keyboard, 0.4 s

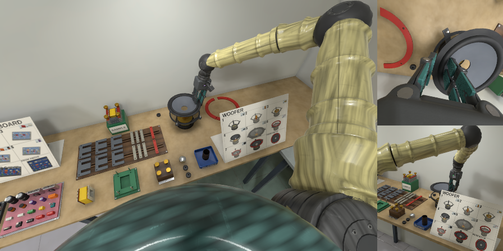R 55 662 719, -16 99 -5, -92 -17 -34, 28. Base. Head -19 52. Camera 848, 0 79 62, 100 0 0

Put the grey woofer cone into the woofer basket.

> f39 x3
